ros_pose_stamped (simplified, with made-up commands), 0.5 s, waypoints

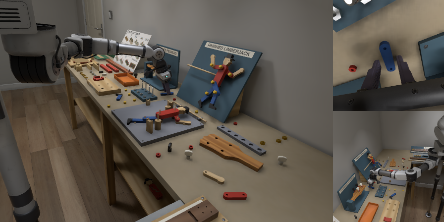R 881 154 24, 29 -9 -95, 31 95 1, 33. Base. Camera 122 -712 440, 60 68 -43, 77 -64 5
pose: {position: {x: 0.8813, y: 0.1543, z: 0.0240}, orientation: {x: 0.158, y: 0.976, z: -0.020, w: 0.152}}
gripper: {position: 0.0334}
base: {forward: 0.0000, left: 0.0000, turn_left: 0.000}

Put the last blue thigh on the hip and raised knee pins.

pose: {position: {x: 0.8816, y: 0.1545, z: 0.0177}, orientation: {x: 0.158, y: 0.975, z: -0.020, w: 0.152}}
gripper: {position: 0.0004}
base: {forward: 0.0001, left: -0.0001, turn_left: 0.000}
